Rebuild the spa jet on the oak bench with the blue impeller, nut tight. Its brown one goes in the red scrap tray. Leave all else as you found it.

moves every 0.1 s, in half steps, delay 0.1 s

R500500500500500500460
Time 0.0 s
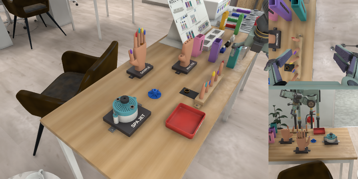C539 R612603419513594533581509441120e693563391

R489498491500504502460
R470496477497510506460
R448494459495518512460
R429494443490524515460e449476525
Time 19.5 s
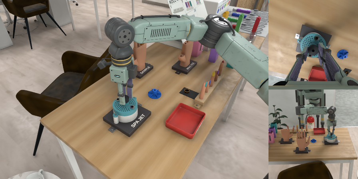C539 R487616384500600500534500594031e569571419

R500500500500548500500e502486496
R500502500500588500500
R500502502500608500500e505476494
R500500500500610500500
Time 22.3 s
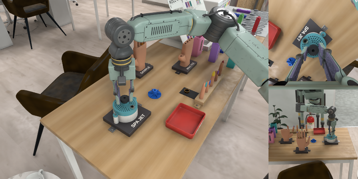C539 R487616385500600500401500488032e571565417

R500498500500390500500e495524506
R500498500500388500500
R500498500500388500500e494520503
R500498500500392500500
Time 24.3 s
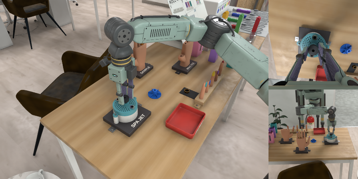C539 R487616384501600500543500590032e569572419

R498494500500496502500
hold
R498496500502502500510
R500498500500504502500
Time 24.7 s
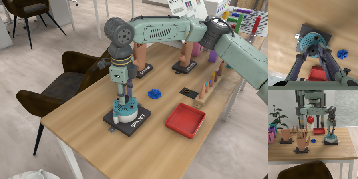C539 R487616384500600500533500594032e569572419

R500502500500512502500
R500504502500550500500
R500502500500590500500e504480496
R500500498500606500500
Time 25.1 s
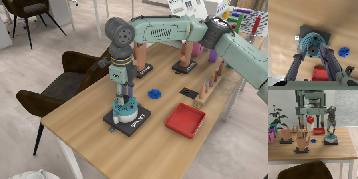C539 R487616385500600500549500587042e569572419

R502498500500608500500e505474494
R500500500500610500500
R500500500500610500500e505472492
R500500500500610500500
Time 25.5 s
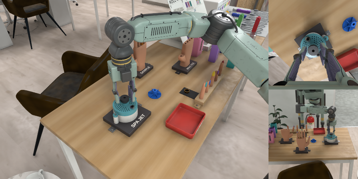C539 R487616384500600500597500524042e570566418

R500498500500612500500e507472493
R500500500500612500500e502494498
R500500500500610500500
R500502500500610500500
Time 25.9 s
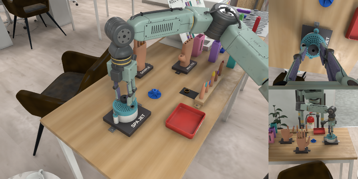C539 R487615384500600500583500444042e571562416

R500498500500610500500e500504502
R500498500500612500500
R500502500500608500500
R500500500500610500500e500500500
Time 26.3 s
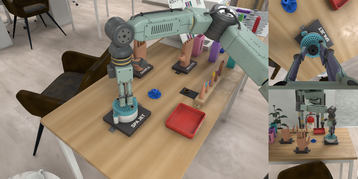C539 R487616384500600500514500401042e571562416

R500500500500612500500
R500500502500612500500e500500500
R500500500500610500500e500500500
R500500500500610500500e500500500
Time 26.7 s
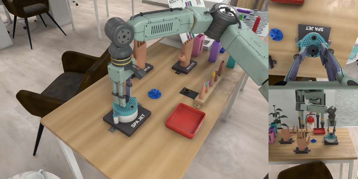C539 R487616384500600500436500423042e571562416

R500500500500610500500e498510504
R500500500500610500500
R500500500500600500460
R500500500500562500460
